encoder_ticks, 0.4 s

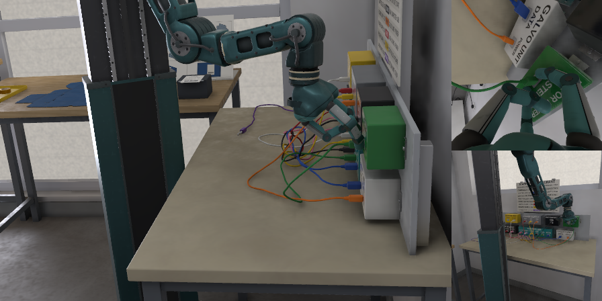R joints -39 20 82 -4 -103 -24, 454 332 166, 33 52 -79, 33 72 61, 38, tips 0 30 106, 22 13 152, -22 13 152. Torso joints 843. Base. Camera 1416 -243 554, -90 29 -33, 33 94 -7
1602,2280,2979,2000,880,1774,38,0,30,106,22,13,152,-22,13,152,843,0,0,2048

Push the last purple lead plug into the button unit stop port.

1624,2173,3171,2025,841,1791,37,0,30,106,22,13,152,-22,13,153,843,0,0,2048
